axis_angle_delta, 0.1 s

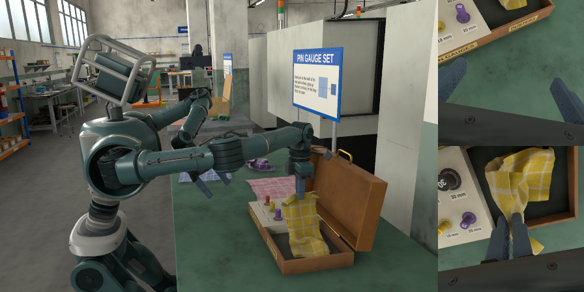R 596 -175 184, 0 0 -100, -2 -100 0, 6. L 346 -58 188, 53 -42 -74, -63 -78 -2, 110. Base. Camera 210 -1159 634, 13 96 -26, 99 -14 -5

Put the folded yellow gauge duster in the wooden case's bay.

right position: 0.0 1.4 -1.3; gripper: 0.5
left position: 0.0 0.0 0.0
base: 0.0 0.0 0.0
